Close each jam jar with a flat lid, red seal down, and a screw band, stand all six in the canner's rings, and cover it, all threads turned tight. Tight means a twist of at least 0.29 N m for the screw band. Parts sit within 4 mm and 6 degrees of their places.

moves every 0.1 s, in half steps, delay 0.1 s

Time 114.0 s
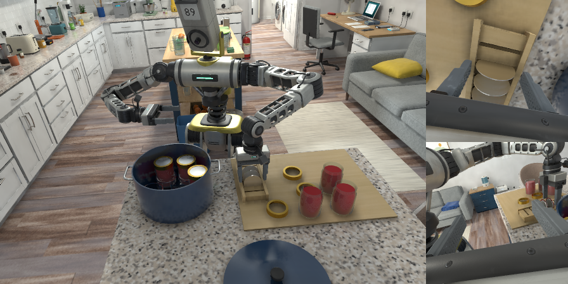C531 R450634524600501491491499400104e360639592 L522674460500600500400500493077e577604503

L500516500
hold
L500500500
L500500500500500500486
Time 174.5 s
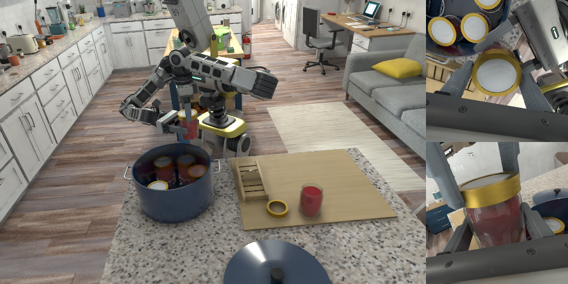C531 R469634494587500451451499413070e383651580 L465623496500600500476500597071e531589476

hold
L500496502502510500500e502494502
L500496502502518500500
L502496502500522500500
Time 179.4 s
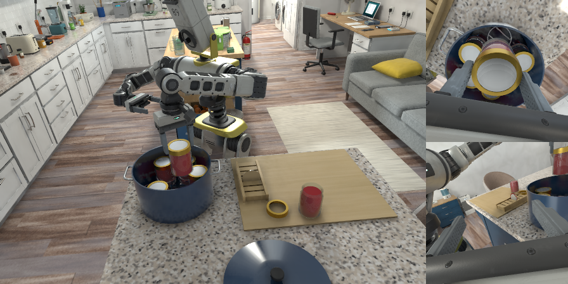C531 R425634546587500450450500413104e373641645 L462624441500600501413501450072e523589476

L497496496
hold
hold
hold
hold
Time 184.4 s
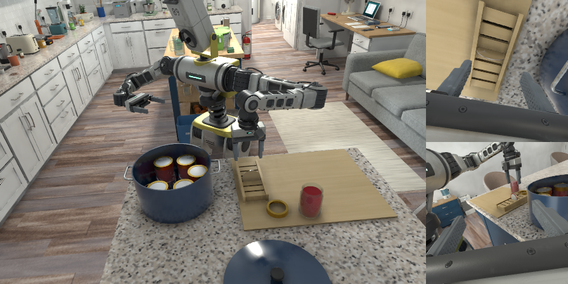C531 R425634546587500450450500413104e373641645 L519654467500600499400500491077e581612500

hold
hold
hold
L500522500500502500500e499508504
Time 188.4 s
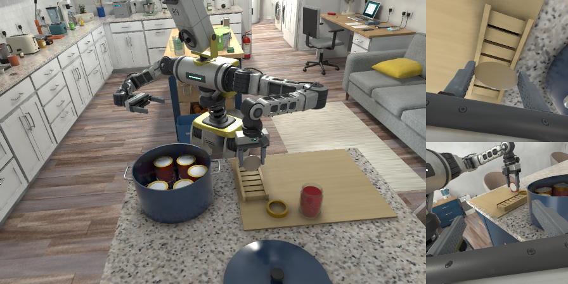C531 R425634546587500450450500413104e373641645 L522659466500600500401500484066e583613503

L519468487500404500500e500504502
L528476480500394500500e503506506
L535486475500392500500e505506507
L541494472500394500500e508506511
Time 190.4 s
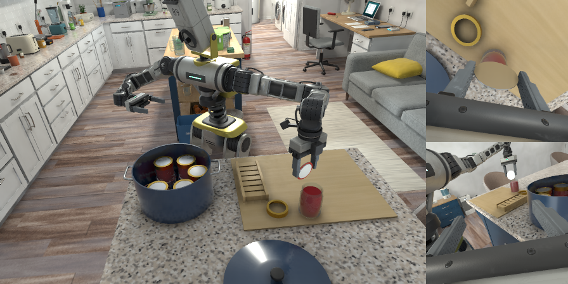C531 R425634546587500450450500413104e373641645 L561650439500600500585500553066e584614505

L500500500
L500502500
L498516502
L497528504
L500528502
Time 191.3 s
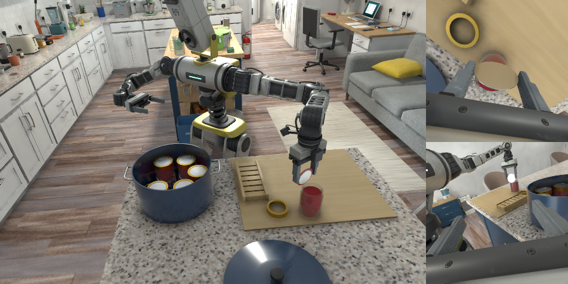C531 R425634546587500450450500413104e373641645 L561656439500600500585500553066e584614506

L513510478
L514514480498500498500
L512516480
L512514480
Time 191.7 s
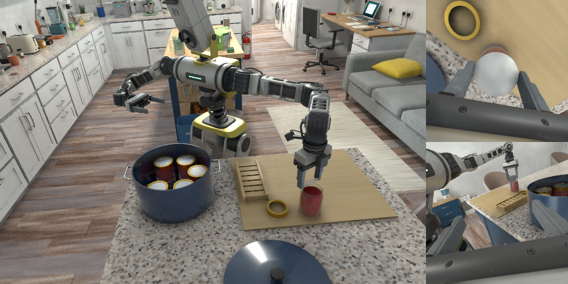C531 R425634546587500450450500413104e373641645 L564658434500600500585500553066e583613503

L510512483
L507508489
hold
hold
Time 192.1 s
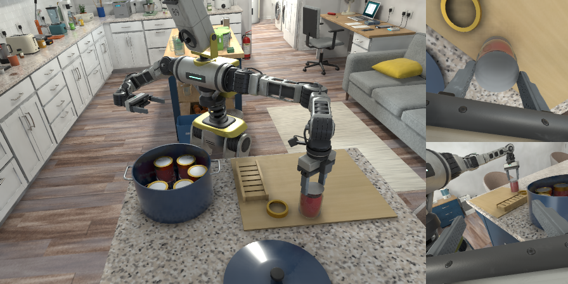C531 R425634546587500450450500413104e373641645 L566661430500600499585500553066e581613501

L498500502
L497500504
hold
L500500500502500500522
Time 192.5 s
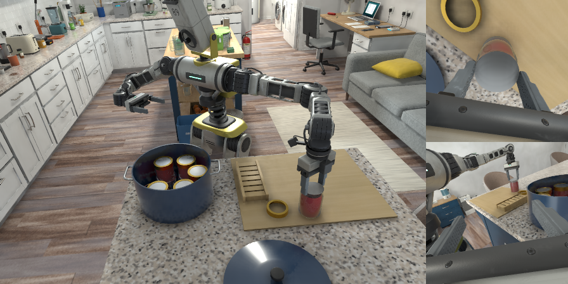C531 R425634546587500450450500413104e373641645 L566661431500600499585500552066e582613501

L500500500
hold
hold
hold
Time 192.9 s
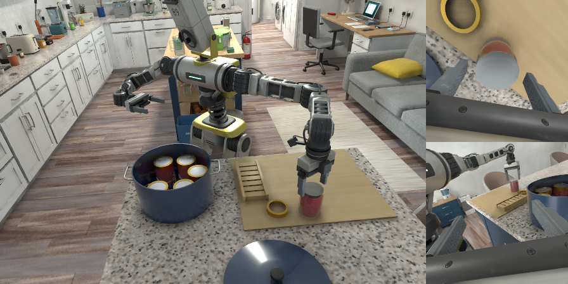C531 R425634546587500450450500413104e373641645 L566661431500600500585500552088e581613501

hold
L496490501500492500500
L492480501500484500503
L484480500498474500500
L474488501500462500500
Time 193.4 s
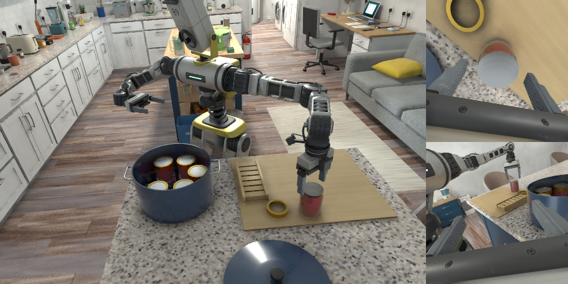C531 R425634546587500450450500413104e373641645 L565658431500600500580500560091e581613501

L452494504500442500500
L430496505500422500500
L418498507500410500500
L418500507500410500500
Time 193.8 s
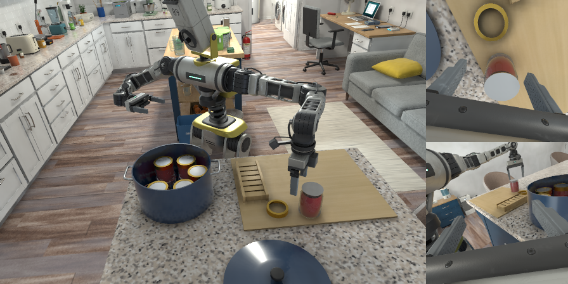C531 R425634546587500450450500413104e373641645 L553657432501600500543500590091e580612499

L434500507500430502500
L456500504500454502500
L478500501500476500500
L494500501
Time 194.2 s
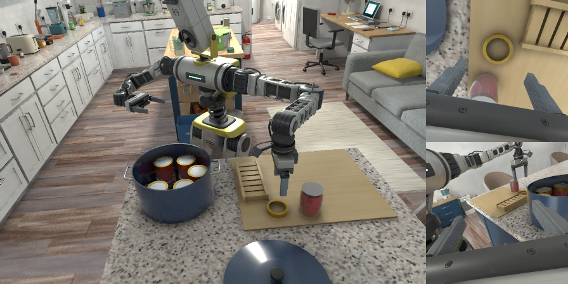C531 R425634546587500450450500413104e373641645 L540657433500600500498500600091e576611495

hold
hold
L500522500500502502500
L498550502
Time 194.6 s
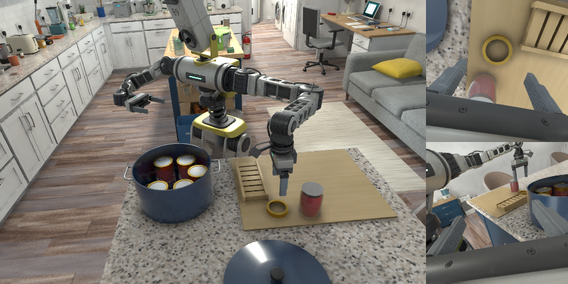C531 R425634546587500450450500413104e373641645 L540657433500600500497500600091e576611495

L498576502
L498592502
L500586500
L500570500
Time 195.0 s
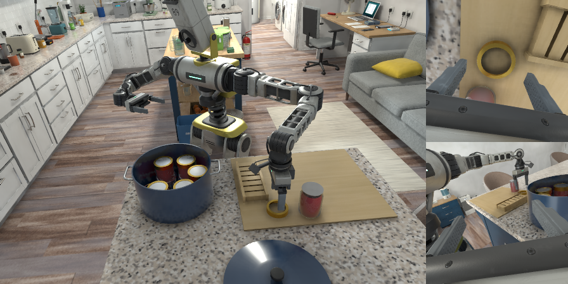C531 R425634546587500450450500413104e373641645 L539675434500600500497500600091e576612495

L500550500
L500534500
L500516500
hold
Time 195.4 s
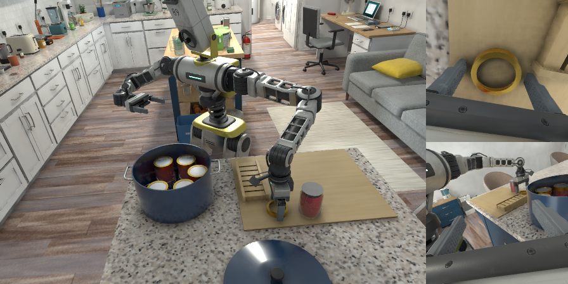C531 R425634546587500450450500413104e373641645 L539685434500600500497500600091e575613494

hold
L500500500500500500460
L500500500500500500460
L500502500500500500460
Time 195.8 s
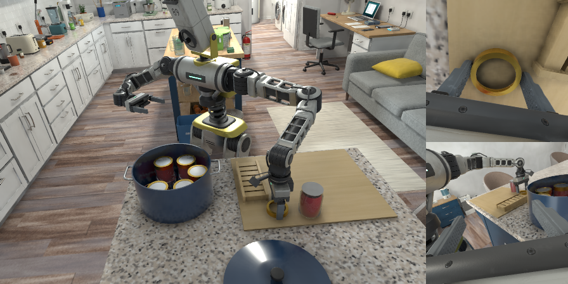C531 R425634546587500450450500413104e373641645 L539685434500600500497500600075e575613494

L500500500500500500490
L500500500500500500490
L500500500500500500490
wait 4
L500474500
L500448500
L500430500
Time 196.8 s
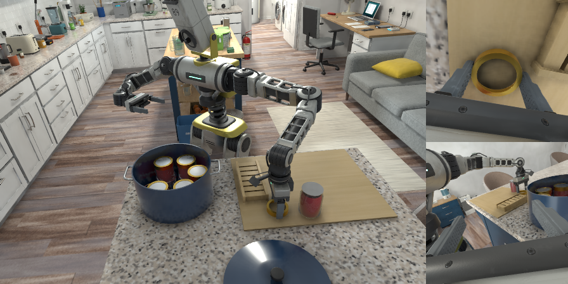C531 R425634546587500450450500413104e373641645 L539683434500600500497500600071e576613494

L500424500500498500500
L502432500500484500500
L506444499500470500500
L514452498502464500500
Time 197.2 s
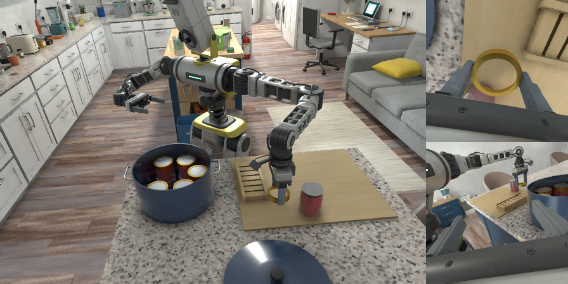C531 R425634546587500450450500413104e373641645 L540667434500600500492500600071e577612496

L526460497502464500500
L548466494500456500500
L570468493500444500500
L584466491500438500500
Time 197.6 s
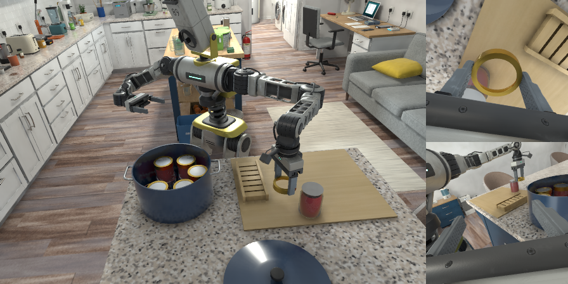C531 R425634546587500450450500413104e373641645 L544659433500600500468500595071e578611497

L586466491500438500500
L568474493500450498500
L546482496500468498500
L524490497500486498500
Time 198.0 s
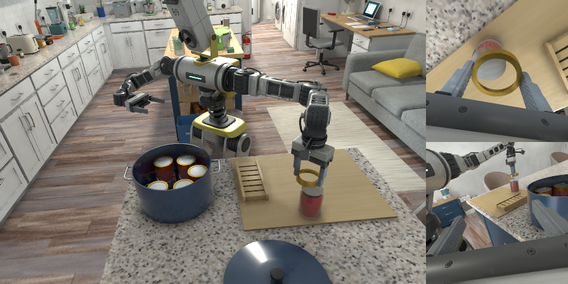C531 R425634546587500450450500413104e373641645 L563651431499600500427500568071e580611500

L508498499500496500500
hold
hold
L498522498
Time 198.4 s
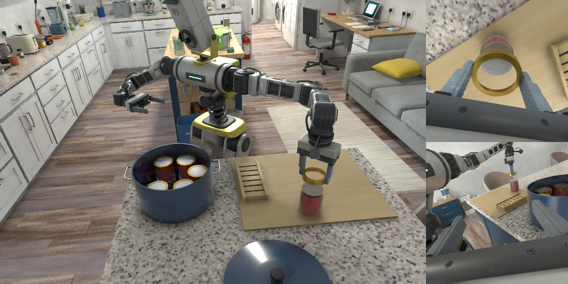C531 R425634546587500450450500413104e373641645 L566650431500600500422500563071e580611500

L496544499
L498548498
L500538498
L500530500
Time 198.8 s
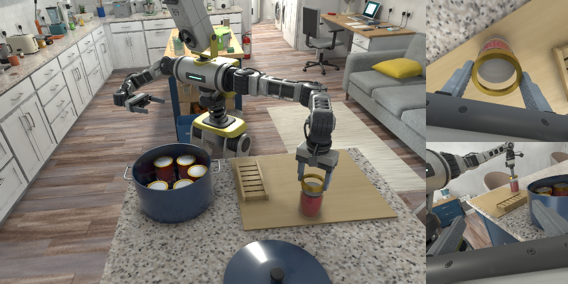C531 R425634546587500450450500413104e373641645 L566657431500600500422500563071e581611501

L500522500
L500512500
hold
L500504500
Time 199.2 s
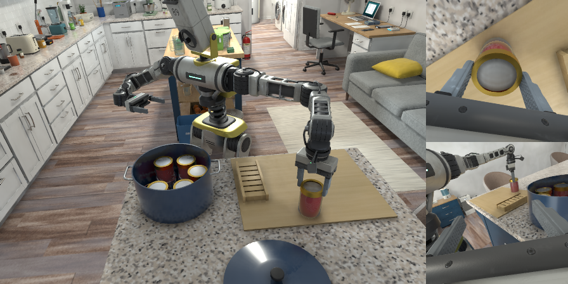C531 R425634546587500450450500413104e373641645 L566662431500600500422500563071e581611501

hold
L500504500500508500500
L500506500500546500500
L500506500500588500500
L500506500500608500500
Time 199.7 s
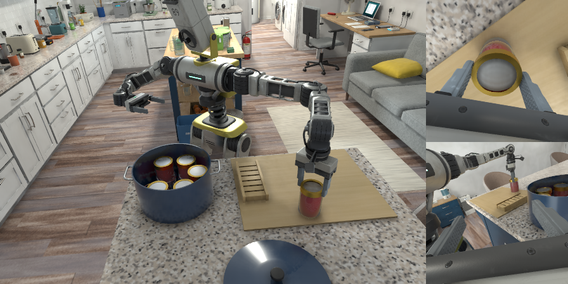C531 R425634546587500450450500413104e373641645 L566662431500600500432500574071e581611501

L500508498500612500500
L500508498500610500500
L502508498500610500500
L502508498500612500500
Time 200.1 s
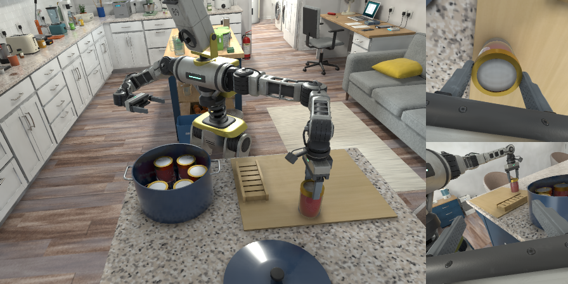C531 R425634546587500450450500413104e373641645 L565662431500600500507500600071e581611501

L501508496498612500500
L499508496498612500500
L499508496498612500500
L499508496498612500500
